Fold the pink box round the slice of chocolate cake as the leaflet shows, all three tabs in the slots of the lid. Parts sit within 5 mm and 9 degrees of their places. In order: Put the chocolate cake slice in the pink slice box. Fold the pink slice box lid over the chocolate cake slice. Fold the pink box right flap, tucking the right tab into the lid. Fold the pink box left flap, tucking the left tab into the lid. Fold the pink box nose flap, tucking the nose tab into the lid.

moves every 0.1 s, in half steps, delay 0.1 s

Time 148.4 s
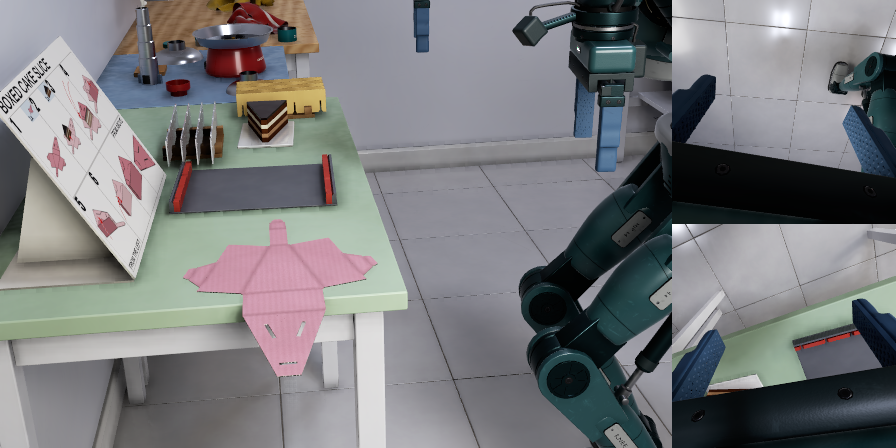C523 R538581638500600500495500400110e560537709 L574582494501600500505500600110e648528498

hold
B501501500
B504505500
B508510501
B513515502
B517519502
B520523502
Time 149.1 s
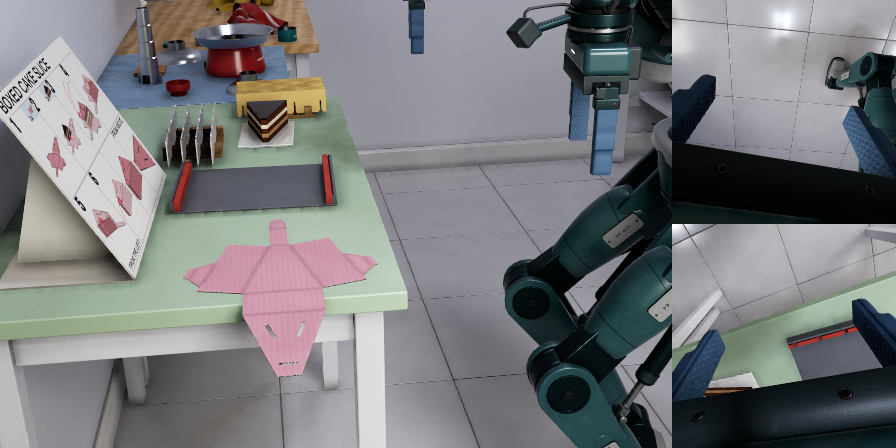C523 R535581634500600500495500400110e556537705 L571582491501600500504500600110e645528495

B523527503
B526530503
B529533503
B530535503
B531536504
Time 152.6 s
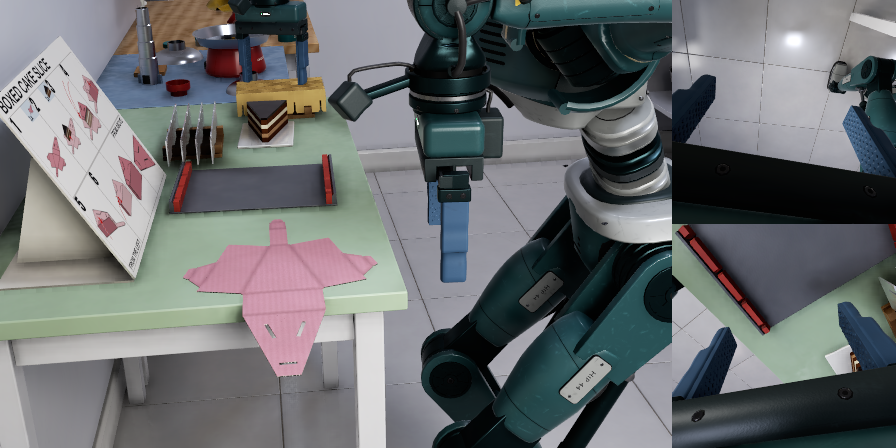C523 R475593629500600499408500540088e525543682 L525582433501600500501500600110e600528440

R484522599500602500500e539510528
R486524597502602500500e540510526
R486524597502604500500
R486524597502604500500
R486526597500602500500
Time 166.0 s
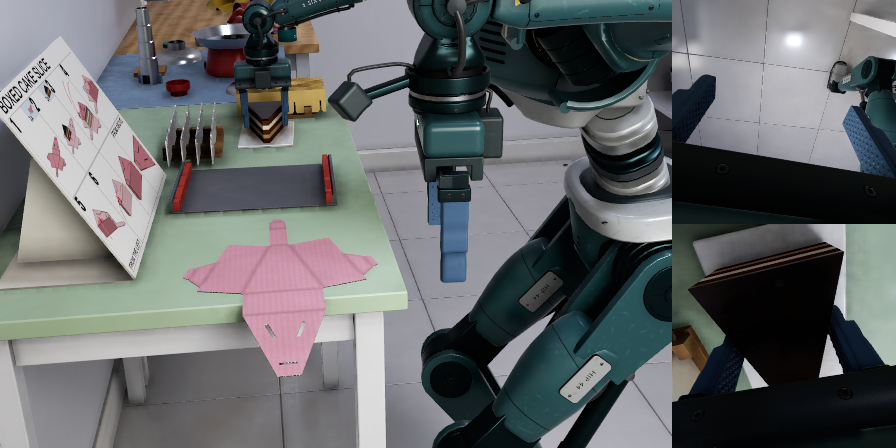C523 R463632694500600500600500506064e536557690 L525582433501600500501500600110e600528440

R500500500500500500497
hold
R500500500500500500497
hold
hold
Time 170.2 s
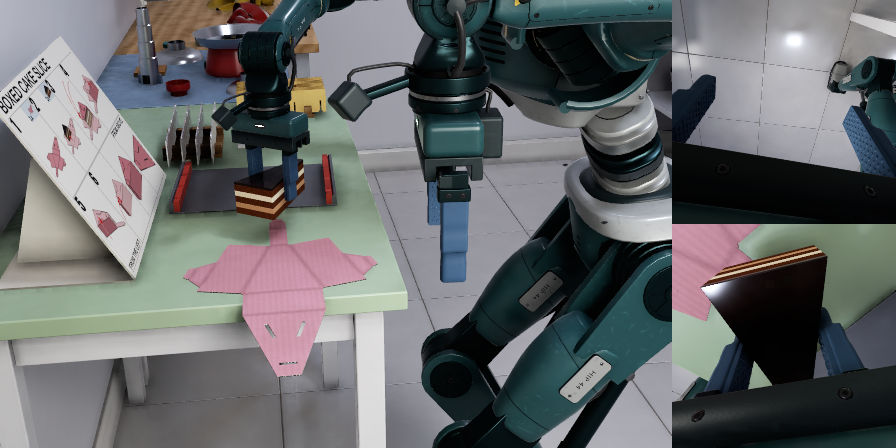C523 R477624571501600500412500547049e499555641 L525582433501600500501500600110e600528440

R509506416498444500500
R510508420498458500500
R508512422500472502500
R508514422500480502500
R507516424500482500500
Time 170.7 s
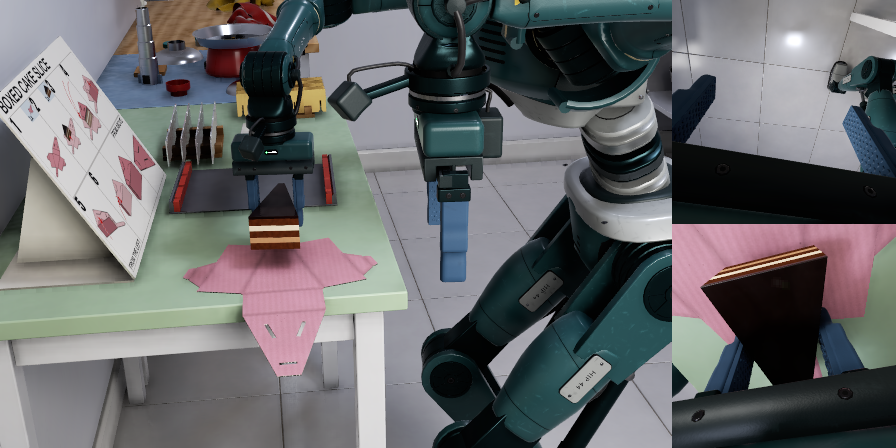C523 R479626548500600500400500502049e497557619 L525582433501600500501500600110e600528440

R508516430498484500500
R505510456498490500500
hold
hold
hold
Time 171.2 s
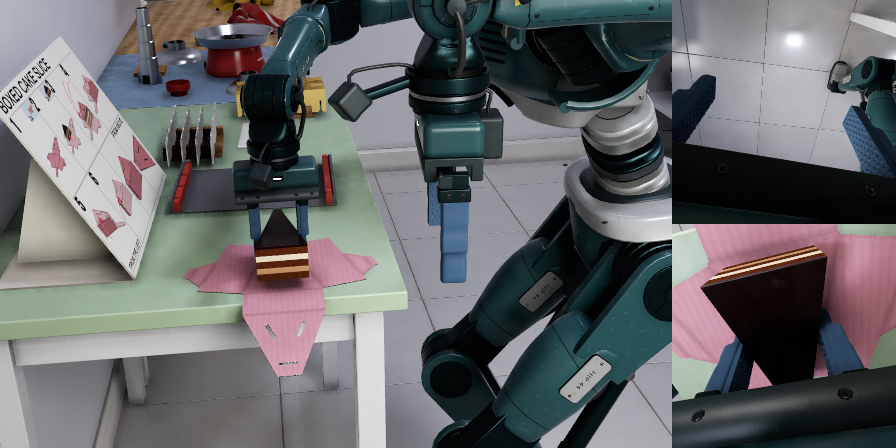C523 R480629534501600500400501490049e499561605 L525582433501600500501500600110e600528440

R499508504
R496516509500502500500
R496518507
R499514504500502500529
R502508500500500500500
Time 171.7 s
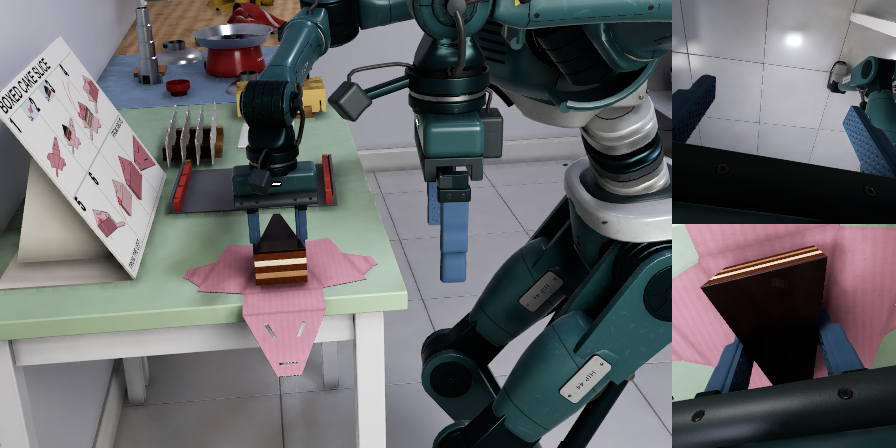C523 R480632535501600500400501491049e499562606 L525582433501600500501500600110e600528440

R500502500
hold
hold
hold
hold
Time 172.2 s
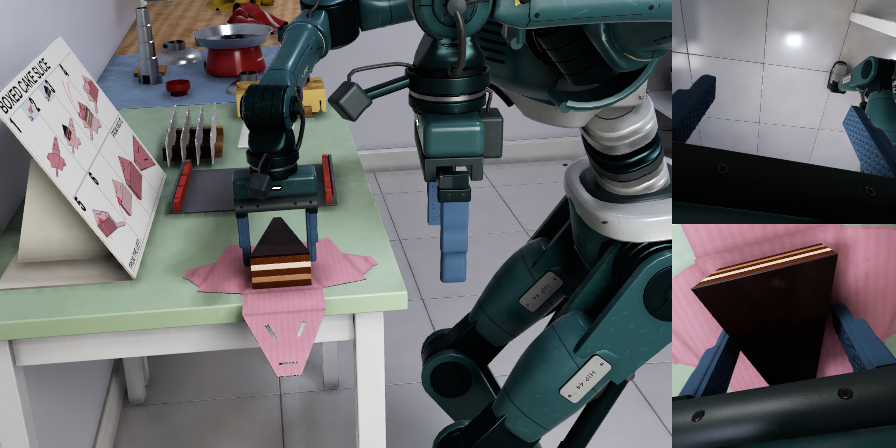C523 R480633535501600500400501491078e499563606 L525582433501600500501500600110e600528440

hold
R499470504 L482522519500520500497
R499440506500502500500 L461546539500540500500
R498432512500508500500 L454556546500548500497
R498442518500520500500 L454554544500550500500
R499460526500554500500 L456554544500550502497
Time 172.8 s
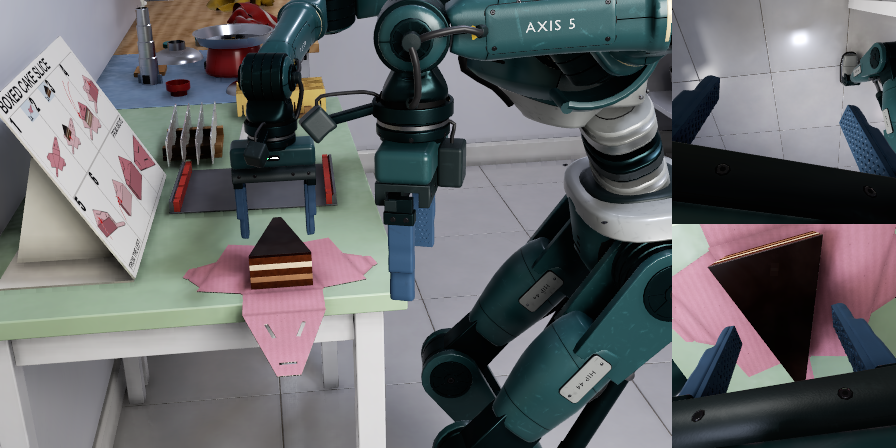C523 R480622537500600500400500496078e498557609 L518592440501600500529500596104e593532436

R496478530500586500500 L456554546500548502500
R497490536500600498500 L454554546500548500497
R496492538500602498497 L454554546500548500500
R496494538500604500500 L454554544500548502497
R496494538500604500500e499482535 L456552544500550502500
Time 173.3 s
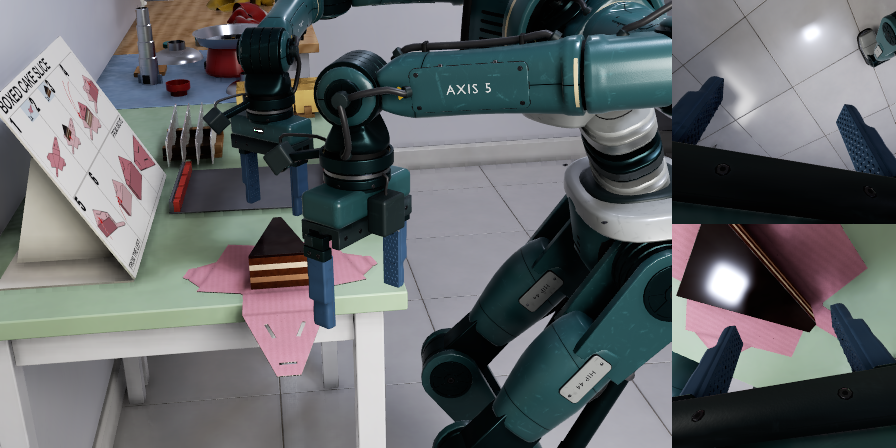C523 R479616546500600499429501570075e497553618 L505607452501600500568500573095e578543432

R496498538500604498497e500486533 L456554544500550500497
R496500538500604498500 L456556544500550500500
R496504538500604500497 L456556544500548502497
R496508540500604500500 L457558542500546502500
R496510538500604500497 L459558541500546500497
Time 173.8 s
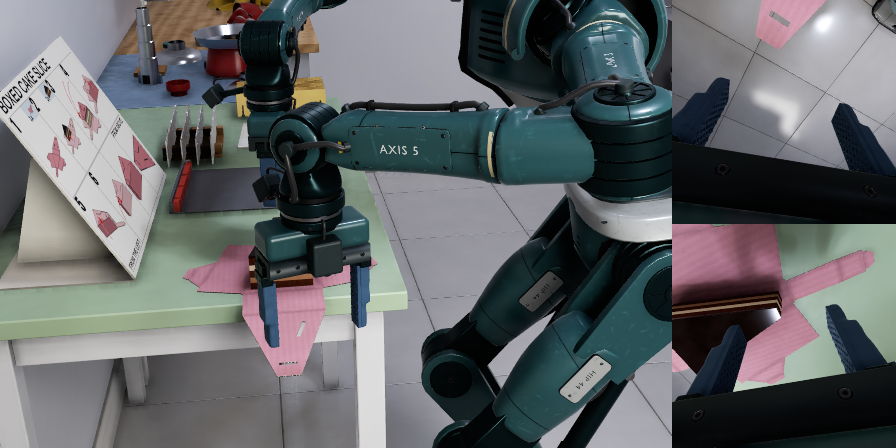C523 R478616557500600499518501598069e497550628 L493622464500600500594500534089e562559432

R497512536500602498500 L461554539500544500500
R497518536500602498497 L477534524500528502497
R497526536500602500500 L492510509
R499544536500598500497 L500498500500500500497
R497556534500588498500 L500498500
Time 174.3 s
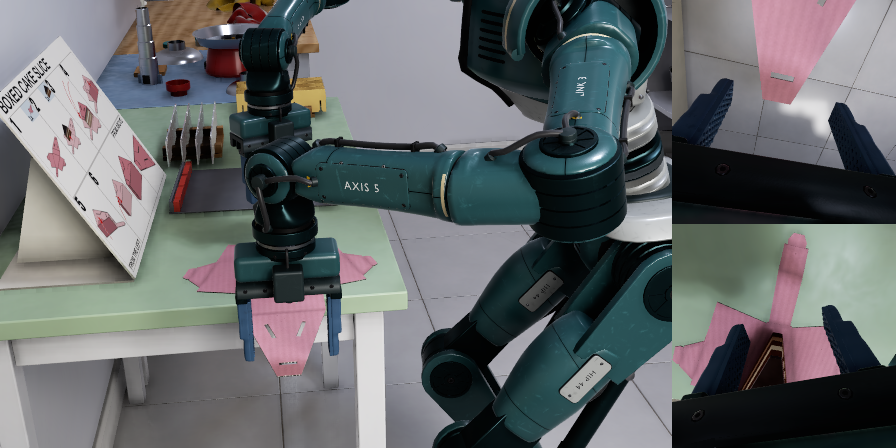C523 R477622567499600500591501541060e498552637 L487631470500600500600500509080e553570436

R498540522500554498497 L498500500500500500497
R498514508500520500500 L500500500
R502502500500502500497 L500500500500500500497
hold
R500500500500500500497 L500500500500500500497
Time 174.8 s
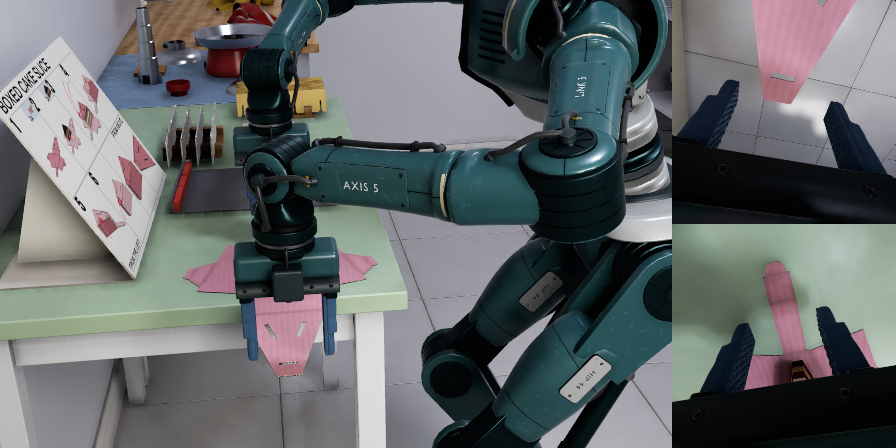C523 R477629570500600500600500509054e498556640 L487631470500600500600500509074e552570436

hold
R500498500500500500497 L500500500500500500497
L500500500
R500500500500500500497 L500500500500500500497
hold
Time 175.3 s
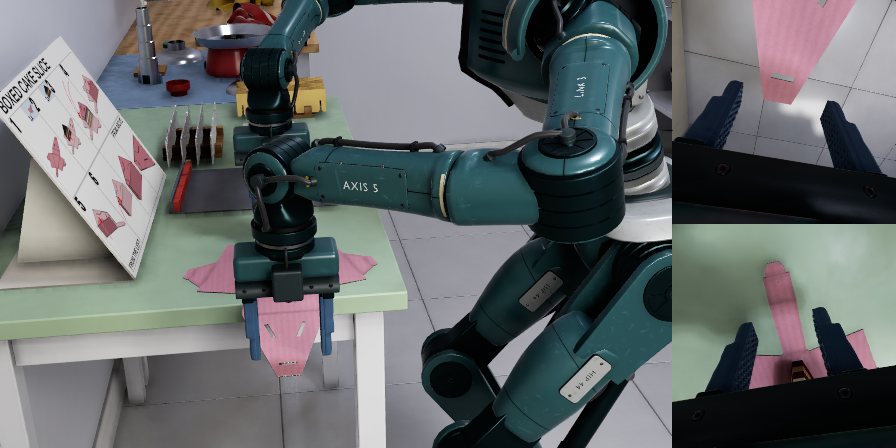C523 R477629571500600500600500509045e498556640 L487631470500600500600500509065e552570436

R500500500500500500497 L500500500500500500497
hold
R500504500 L500502500500500500497
R500526502 L496512499
R499546504 L494524501500500500497
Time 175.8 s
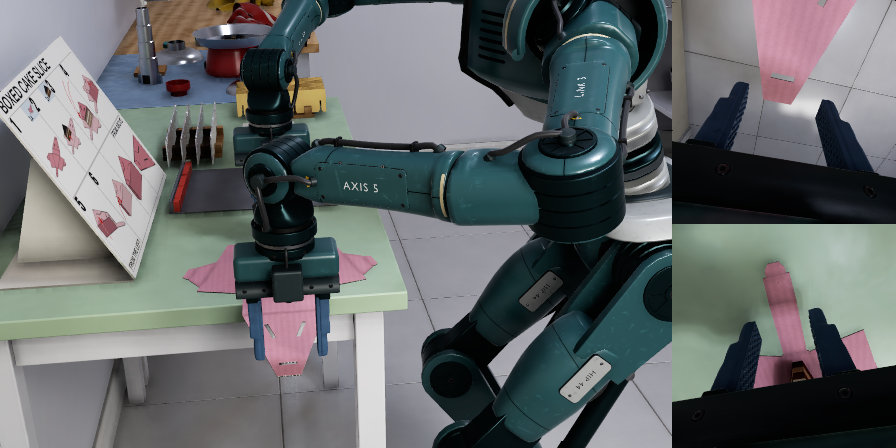C523 R477629571500600500600500509042e498556640 L486631470500600500600500509059e552570436

R499540504e499514494 L493526503
R500526500 L498524502
R500510500 L500522500
L500520500
L500512500
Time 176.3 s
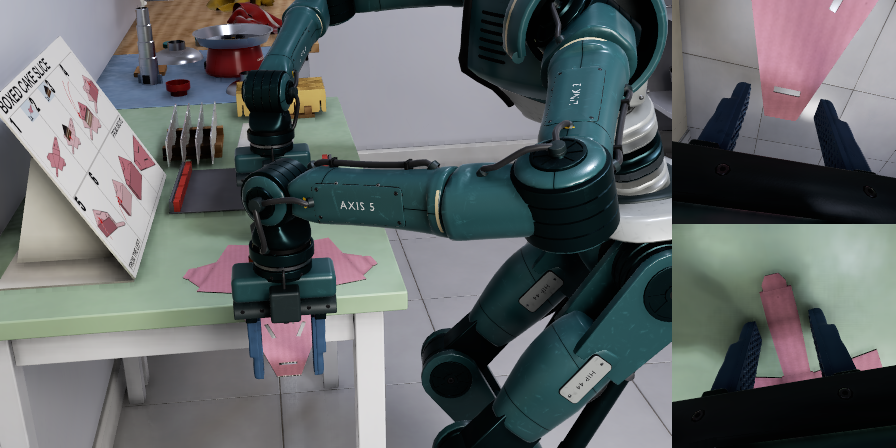C523 R477637571500600500600500509042e498560639 L485638470500600500600500509056e551573437

L500504500
hold
R500502500500500500497 L500500500500500500497
L500500500500500500496
R500502500500500502497
L500498500500500500497
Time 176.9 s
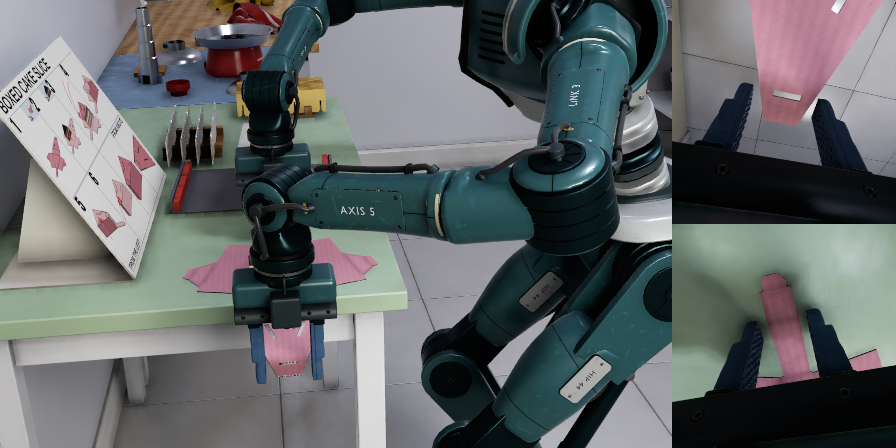C523 R477637571500600500600500509039e498560639 L485639470500600500600500509052e551573437

R500502502500500500497
L498500500500500500497
R498502502500500500497
L500500500500500500497
R498502500500500500497
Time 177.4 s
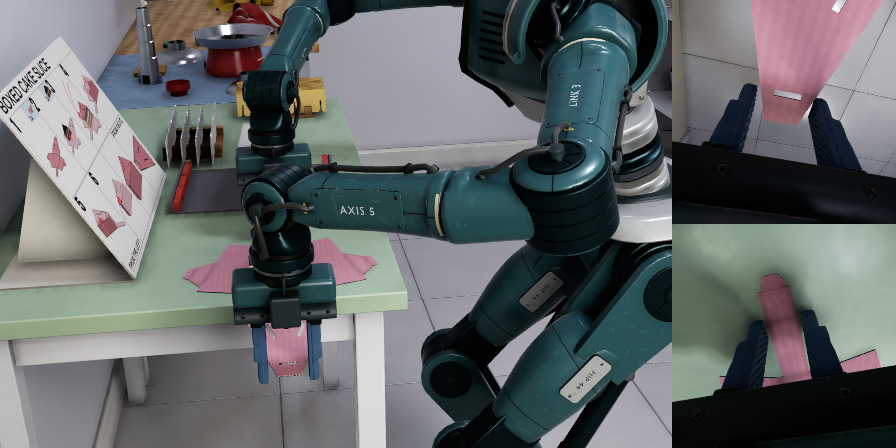C523 R477637571500600500600500509031e499560639 L485639470500600500600500509046e551573437

L500500500500500500497
R500502500500500502497
L500500500500500500497
hold
hold
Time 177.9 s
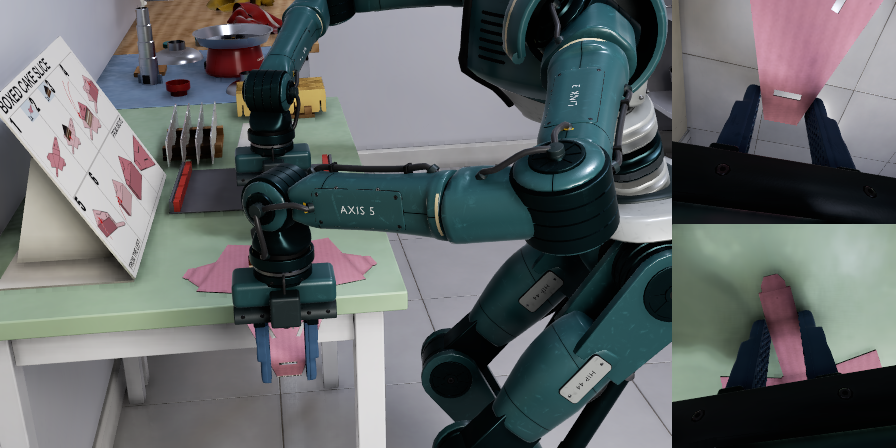C523 R477637571500600500600500509026e499560639 L485639470500600500600500509039e551573437

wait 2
R500502500500494500500 L514500503500496500500
R498500500500490500500 L532500504500490500500
R496500499500486500500 L545500507502486500500
R494500499500482500500 L555500511502482500500
R494500499500480500500 L561500512500482500500
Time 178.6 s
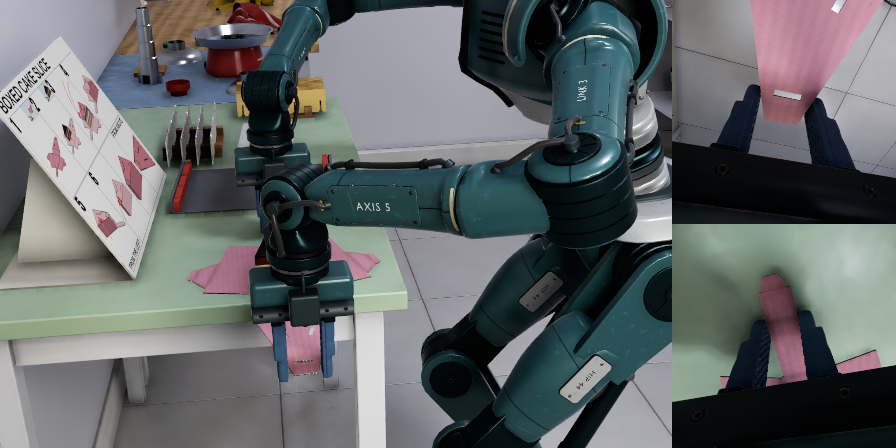C523 R476637571500600500599500515026e498560639 L491639471500600500599500516039e555570435

R496500499500480500500 L562498515500482500500
R496500499500482502500 L560482518500482498500
R495500497500482502500 L555466521500482498500
R496500497500484500500 L543458521498486498500
R498500498500490500500 L531456519498490498500
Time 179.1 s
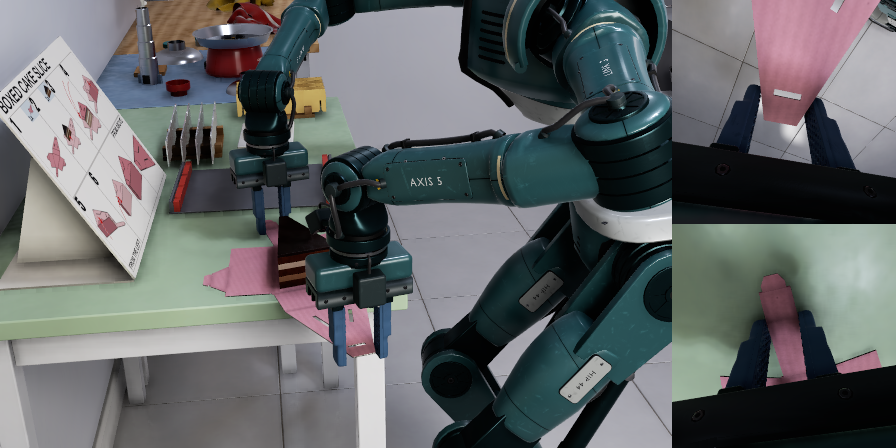C523 R475637571500600500594500533026e498560639 L507635475500600499594501533039e564560432

R498502498500494500500 L513450519496494497500
L498444518495498497500
L489440522493502496500
L487440526491502496500
L485440534487500493500e431542519
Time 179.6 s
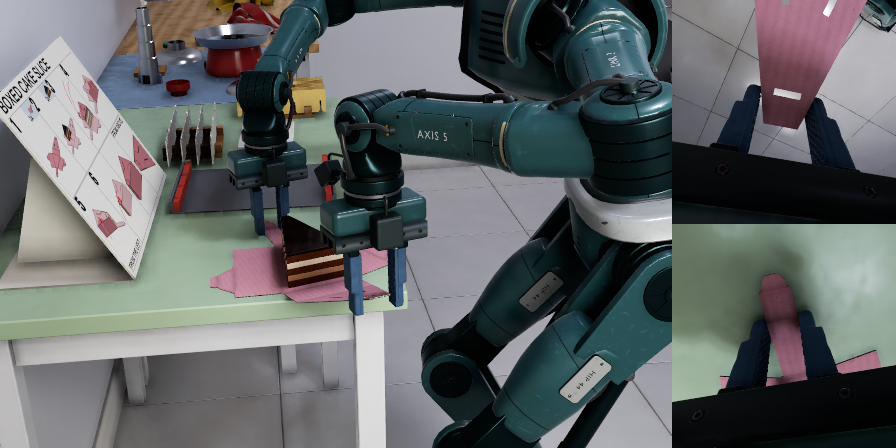C523 R474637571500600500592500538026e498560638 L511621480502600494593500538039e563560432

L482440537485500493500e414548530
L482450539485502493500e411540535
L485460536487502495500e422514531
L485464536489500496500e427476528
L482464539487500493500e422448531
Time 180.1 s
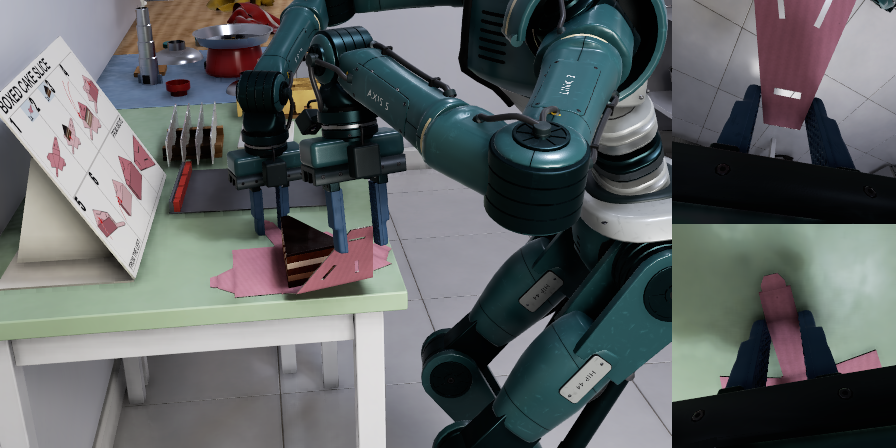C523 R474637571500600500592500538026e498560638 L507607490507598481593500538039e543568439

L481462543485500493500e421432535
L480466549485500495500e421432547
Re500500500 L477468554483500494500e420436561
L474472558481500494500e422438572
L474474560481500494512e431438578
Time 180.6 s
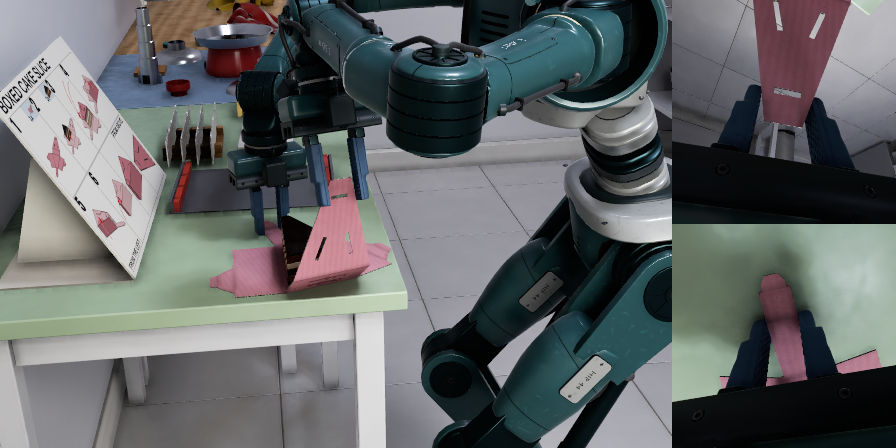C523 R474637571500600500592500538026e498560638 L502597502513594468592500538038e522552451

L481482543489500496500e456458558
L492492519
L500500502500500500500
hold
hold
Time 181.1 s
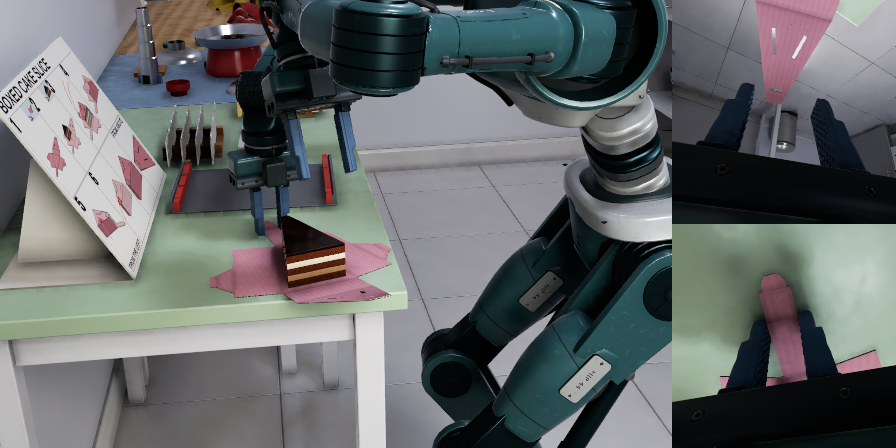C523 R474637571500600500592500538026e498559638 L498593511517590460592500538050e511544462

R500502500500500500495 L513512464515502505495e546500446
L529522428529502510500e597510395
R500502500500500500495 L536528411534500513495e629524385
R500502500500500500504 L536528415532500513500
L535528417532500513495
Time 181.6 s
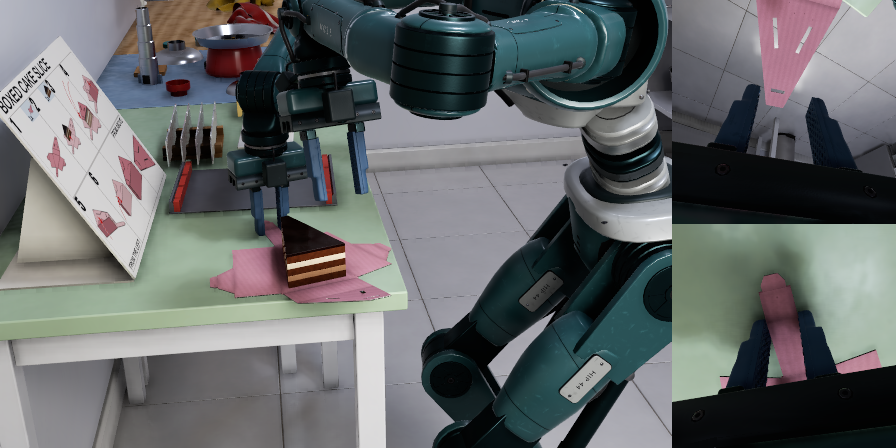C523 R474637570500600500592500538026e498559638 L503597499510596475593500538040e529546445

L535530417534500515500
L532538421536500515495
L529550426538500516500
L525564438542500515495
Re500500498 L520572451543500517500e620508514
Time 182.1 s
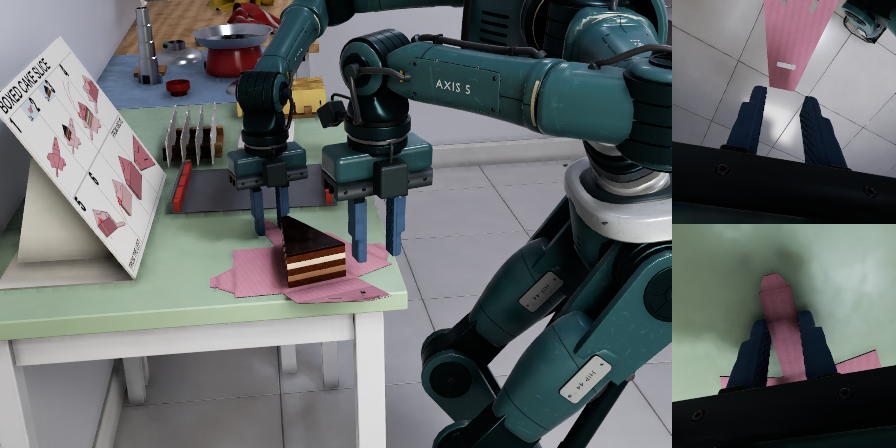C523 R474637570500600500592500538026e498560638 L512608478497600508593500538030e575553431

L506576479534500515495e565506511
L494576509524500513500e511504504
L488576530519500508495
L486568538515500507500
L486534540509500504500
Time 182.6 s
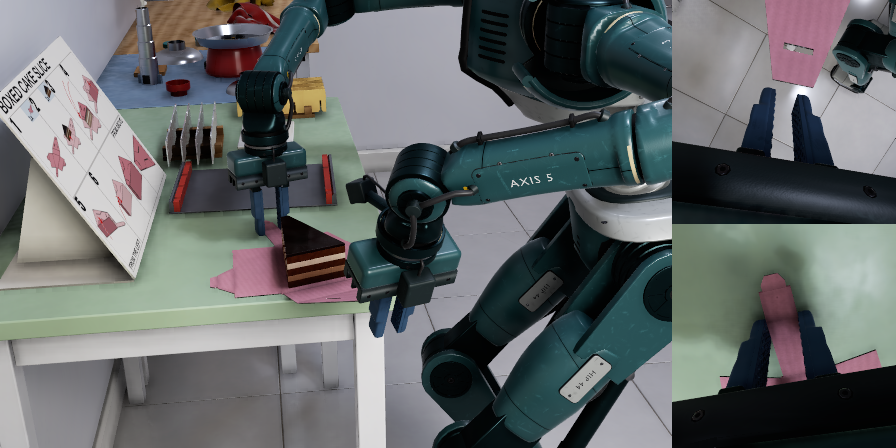C523 R474637570500600500592500538026e498559638 L513628475485592537593500538015e589554433

L484492540
L483456542
L483436543
L480430547500500500497
L478432551
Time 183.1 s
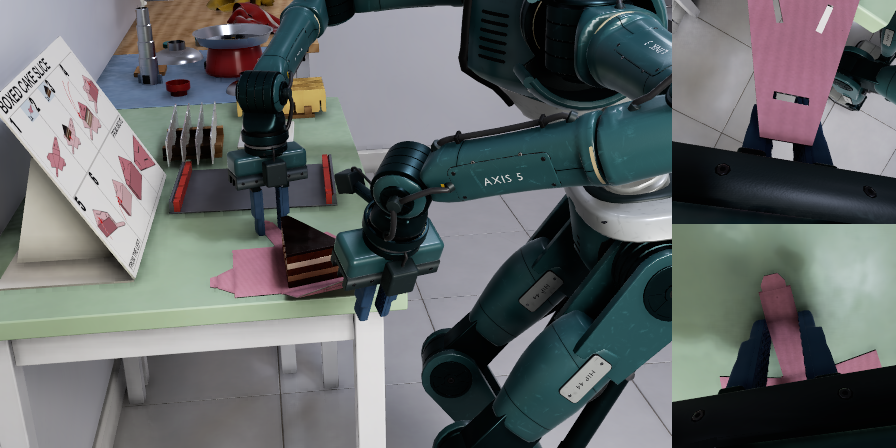C523 R474637570500600500592500538026e498559638 L509625486483590540593500538015e582554431

L478438557
L475442562
L474446566
L474448568
L472454570
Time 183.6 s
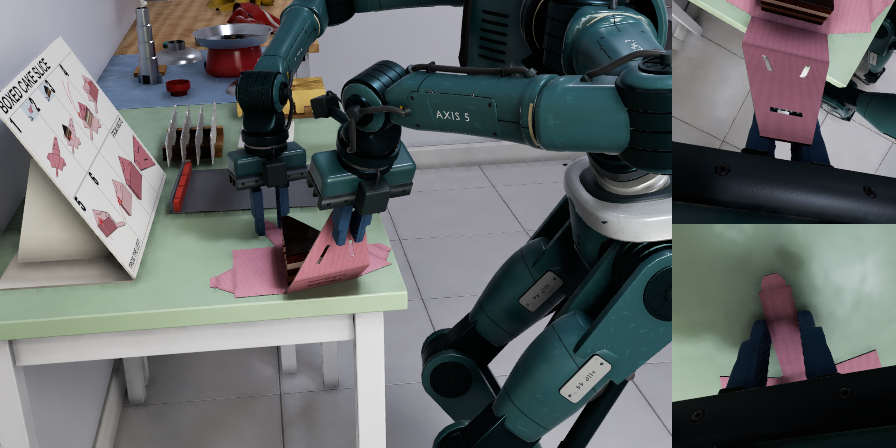C523 R474637570500600500592500538026e498559638 L502608501483590540593501538012e569553431

L471460574498500498500
L470468576496500497500e400470529
L468474575495500497500e396468540
L468482577493500496500e396472548
L470496578491500496500e398474559
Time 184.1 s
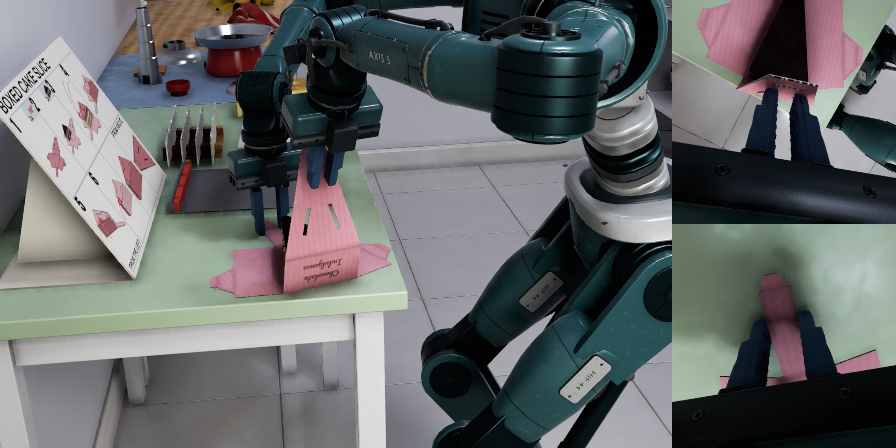C523 R474637570500600500592500538026e498560638 L494598521485592537593500538012e543547437

L472518570490500498500
L476538560490500498500
L483552545489500496500
R500502500500500500517 L487556532489500496500
L493554517491500496500
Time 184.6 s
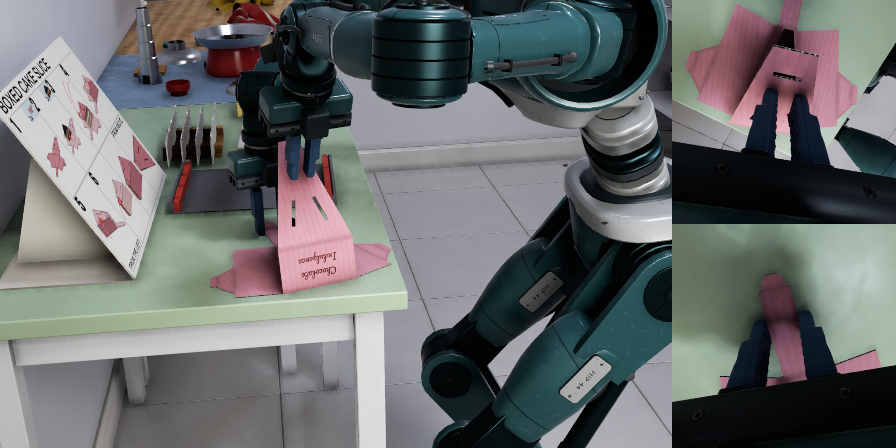C523 R474637570500600500592500538026e498560638 L487604539489595528593500538012e519544453

R500496502498496502540 L499548504493500496500
R497468504488474510540 L500528500
R495436505478448520540 L500510500
R496426507470428527540
R498432508465418530540
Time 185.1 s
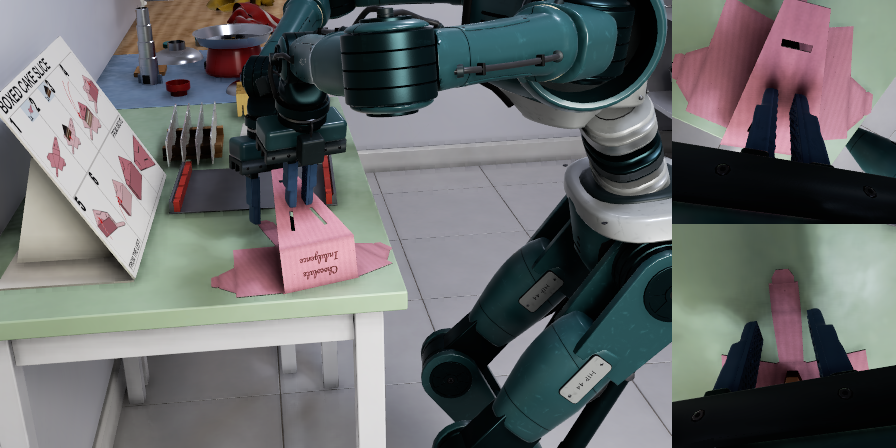C523 R474630571494599491583510555044e500556645 L486613541491597523593500538012e514548458

R497440504463414531532
R501444496463412533500
R504452491463414531500
R505460485465418530503
R507470475471430525500
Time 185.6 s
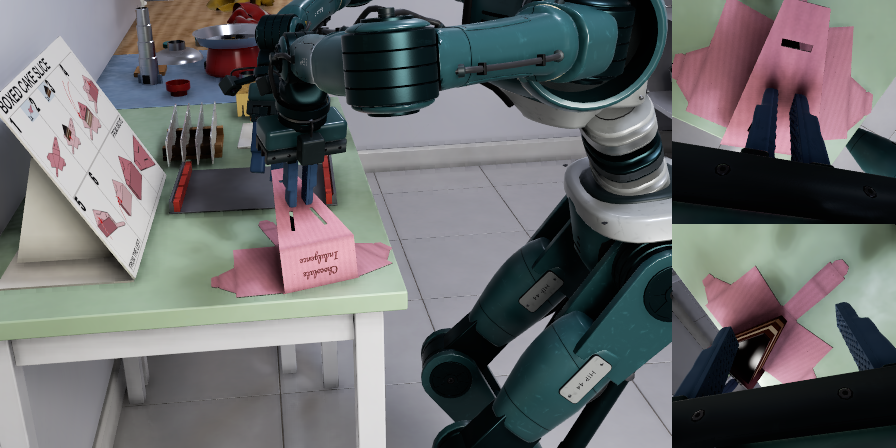C523 R474614571490586450514551585085e510557667 L486613541491597523592500538012e514548458

R510478463477444522500
R512492449485466513500e485514474
R514506442
R511508455
R506504483500500500500
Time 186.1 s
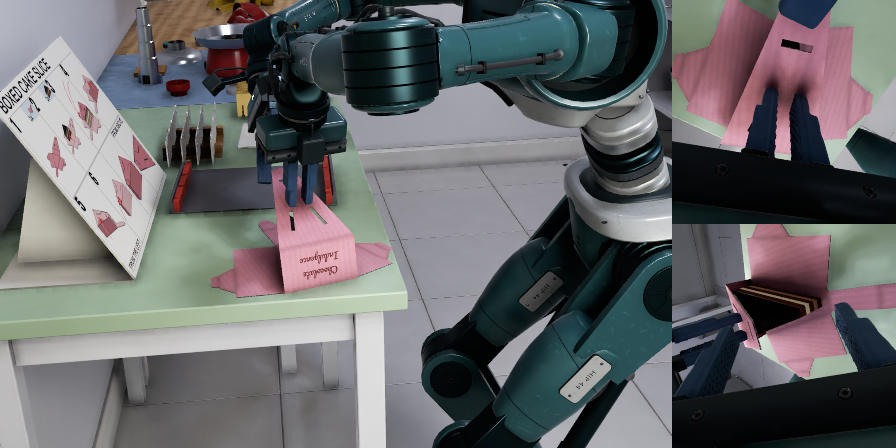C523 R477609560503575433471564571083e509563664 L486613541491597523592500538012e514547458

hold
R500500502
R500502500
R500516498500498500500
R503534496500496500500
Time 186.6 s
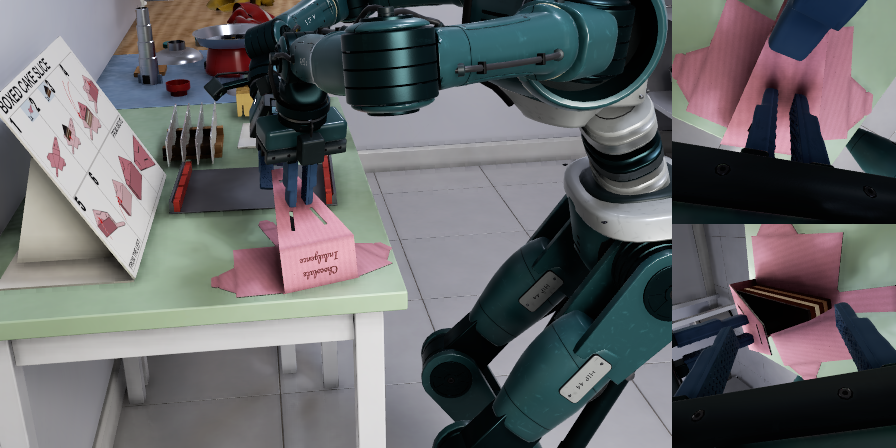C523 R478610558503575433471564571083e508563662 L486613541491597523592500538012e514547458

R502542500
R498540508
R495540513
R493544515 L500500500500500500534
R493542515 L489492492498494500500
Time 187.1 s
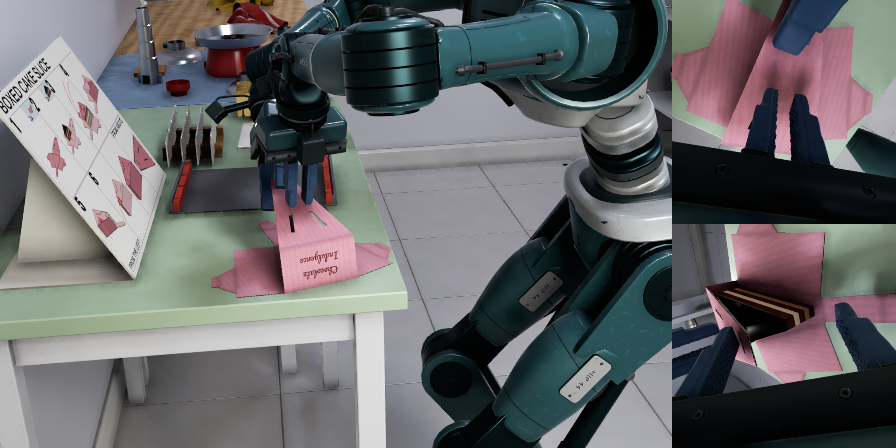C523 R478620559504574433470565570083e509569662 L486613541491597523592500538012e514547458

R495534513 L473484482496484499500
R498520508 L447492471495460497500e496484507
L428506463491436494500
R500500498 L423518456490422490500
R501500494 L428524453490418488500
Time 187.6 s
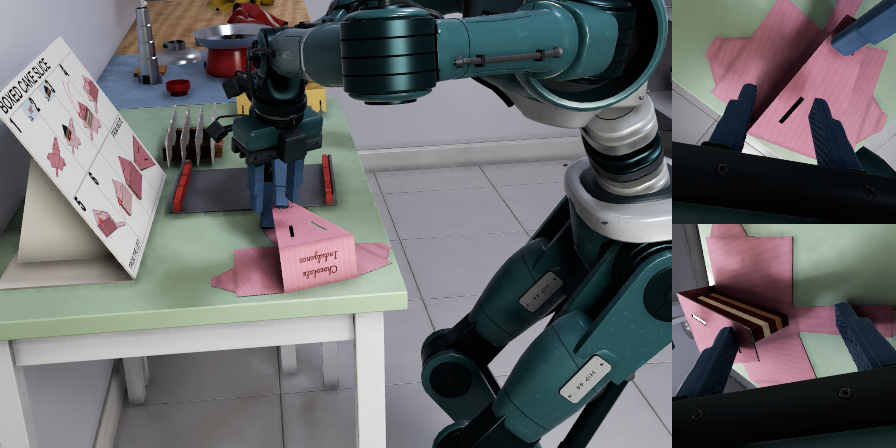C523 R477627561504574433470565570083e510573663 L476612535488598515578500563046e513545460

R502500490 L434530454493418486500
R504500491 L439538461493418486500e477508532
R504500493 L446552485495418487500
R504500493 L457566510496420487500
L477552514500444492500
